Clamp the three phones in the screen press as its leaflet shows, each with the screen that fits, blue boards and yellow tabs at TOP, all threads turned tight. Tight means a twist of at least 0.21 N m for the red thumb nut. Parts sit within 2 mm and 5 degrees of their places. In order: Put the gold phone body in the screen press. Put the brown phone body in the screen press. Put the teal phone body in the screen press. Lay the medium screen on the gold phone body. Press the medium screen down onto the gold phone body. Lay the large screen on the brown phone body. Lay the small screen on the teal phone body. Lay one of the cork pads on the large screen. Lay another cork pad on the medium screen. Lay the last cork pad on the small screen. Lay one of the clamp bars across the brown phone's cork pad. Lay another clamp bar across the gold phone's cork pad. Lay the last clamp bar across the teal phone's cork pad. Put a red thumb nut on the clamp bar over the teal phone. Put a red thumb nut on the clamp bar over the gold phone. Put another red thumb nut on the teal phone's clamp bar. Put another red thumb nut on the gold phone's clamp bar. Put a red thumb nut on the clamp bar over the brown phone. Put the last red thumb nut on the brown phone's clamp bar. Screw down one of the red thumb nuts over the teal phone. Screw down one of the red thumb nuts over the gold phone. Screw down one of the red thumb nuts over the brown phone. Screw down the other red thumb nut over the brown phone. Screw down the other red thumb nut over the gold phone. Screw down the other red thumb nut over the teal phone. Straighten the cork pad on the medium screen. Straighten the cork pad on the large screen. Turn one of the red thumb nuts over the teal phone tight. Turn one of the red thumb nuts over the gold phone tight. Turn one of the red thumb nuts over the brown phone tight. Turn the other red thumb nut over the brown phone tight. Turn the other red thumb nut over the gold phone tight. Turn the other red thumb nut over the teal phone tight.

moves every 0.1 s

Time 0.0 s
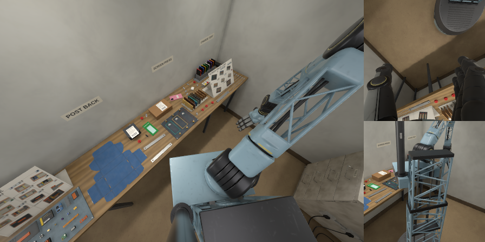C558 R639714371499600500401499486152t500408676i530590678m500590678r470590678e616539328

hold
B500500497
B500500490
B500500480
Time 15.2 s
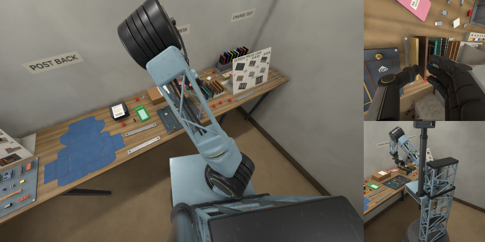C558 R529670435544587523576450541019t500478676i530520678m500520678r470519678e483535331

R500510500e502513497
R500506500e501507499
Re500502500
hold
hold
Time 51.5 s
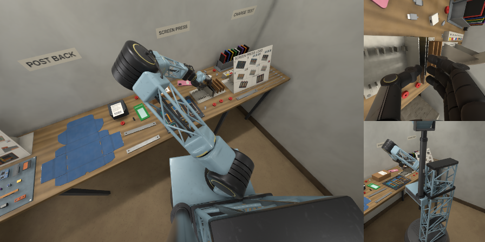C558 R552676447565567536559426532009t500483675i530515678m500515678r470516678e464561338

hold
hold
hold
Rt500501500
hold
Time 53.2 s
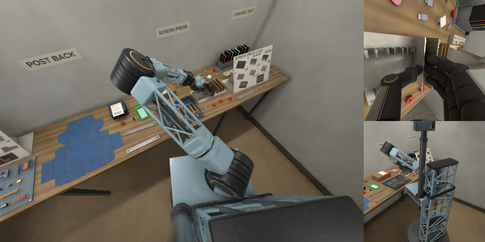C558 R550684446563567540557425535009t500483675i530515678m500515678r470515678e460567338

R499495499
hold
hold
hold
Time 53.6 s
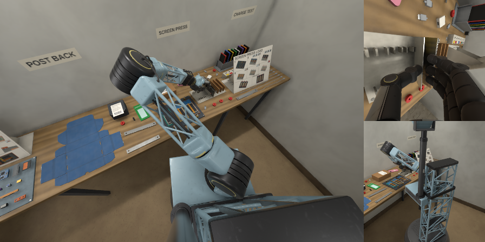C558 R550682446563567540557426535009t500483675i530515678m500515678r470515678e460566337

hold
hold
hold
hold
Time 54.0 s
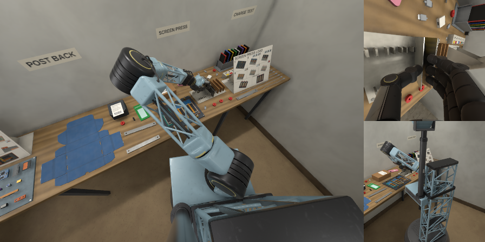C558 R550682446563567540557426535009t500483675i530515678m500515678r470515678e460566337

hold
hold
R501502500497500505500
R503503501493501511500
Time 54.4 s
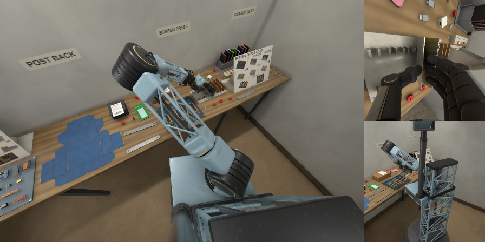C558 R550683445560571538560429537009t500483675i530515678m500515678r470515678e464563339

R506503502492501513500
R504503502492501513500
R501503502492501513500
R503503502492501514500t500499500i500501500r500501500e555475517
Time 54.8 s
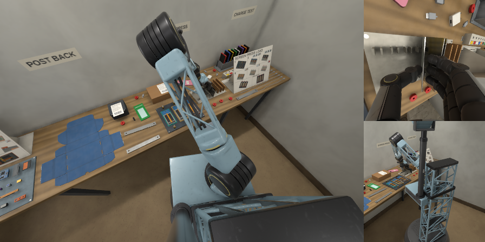C558 R551685446546584528572446543009t500483675i530515678m500515678r470515678e486548347

R504503502492501514500
R503503502493501512500t500501500i500499500m500498500r500499500
R502501502495501508500t500504500i500495500m500495500r500496500
R501500500m500495500
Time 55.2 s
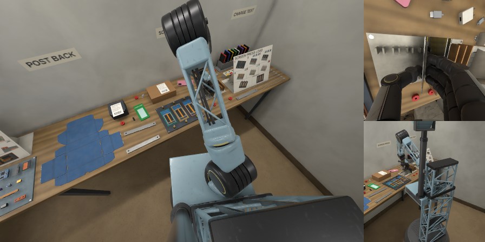C558 R551686447534592519580461546005t500484675i530513678m500512678r470513678e504542352

Rt500504500i500495500m500495500r500496500
Rt500504500i500495500m500495500r500496500
R502500500t500499500m500499500r500496500
Rt500501500i500499500m500498499r500501500
